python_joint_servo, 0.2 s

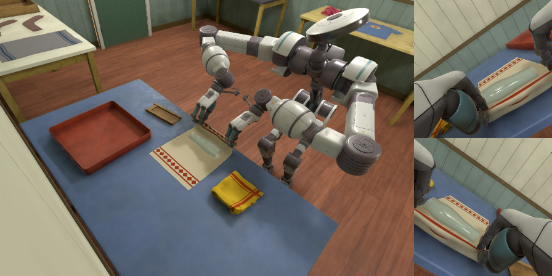R joints 112 77 -84 137 32 -65 74, 663 -288 62, 28 0 -96, 96 -1 28, 3, tips 22 51 151, 30 69 154, 6 81 153. L joints 121 25 -94 126 31 -97 98, 664 -83 62, 29 0 -96, -96 1 -29, 0, tips 22 -51 152, 30 -69 154, 6 -74 153. Torso joints 292. Base. Camera 1374 351 877, -55 -46 -70, -69 72 8
right.servo_j([1.958, 1.343, -1.470, 2.384, 0.567, -1.134, 1.285])
right.gripper.move(0.003)
right.move_thumb(0.022, 0.051, 0.151)
right.move_index(0.030, 0.069, 0.154)
right.move_middle(0.006, 0.081, 0.153)
left.servo_j([2.119, 0.433, -1.639, 2.203, 0.536, -1.698, 1.716])
left.gripper.move(0.000)
left.move_thumb(0.022, -0.051, 0.152)
left.move_index(0.030, -0.069, 0.154)
left.move_middle(0.006, -0.074, 0.153)
torso.move(0.292)
base.move(0.000, 0.000, 0.000)

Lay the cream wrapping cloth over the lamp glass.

right.servo_j([1.985, 1.318, -1.450, 2.346, 0.654, -1.150, 1.234])
right.gripper.move(0.000)
right.move_thumb(0.023, 0.062, 0.147)
right.move_index(0.030, 0.059, 0.151)
left.servo_j([2.126, 0.441, -1.604, 2.173, 0.594, -1.672, 1.681])
left.move_thumb(0.023, -0.061, 0.149)
left.move_index(0.029, -0.060, 0.151)
left.move_middle(0.006, -0.073, 0.153)
